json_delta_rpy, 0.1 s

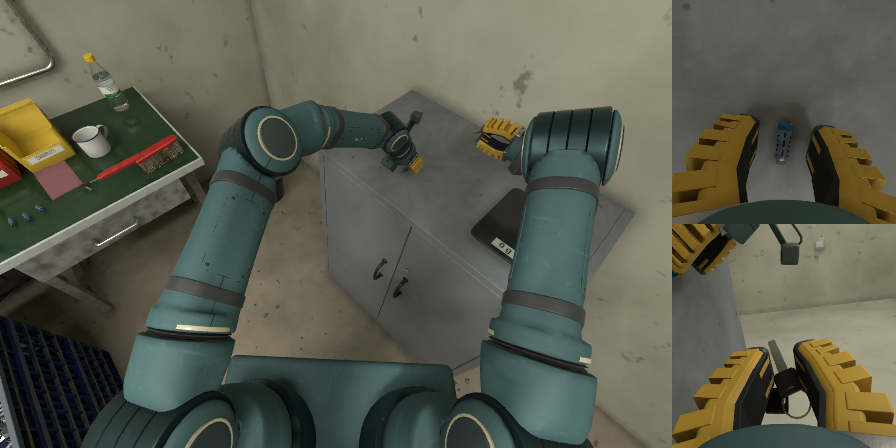R 685 -331 157, 61 79 -4, 0 5 100, 17. L 710 -169 36, 41 -40 -82, -70 -71 0, 37. Camera 81 3 642, 56 2 -83, 4 -100 0

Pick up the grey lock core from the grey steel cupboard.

{"right": {"grip": 0.14}, "left": {"position": {"x": -0.5, "y": 0.1, "z": -1.8}, "grip": 0.29}}
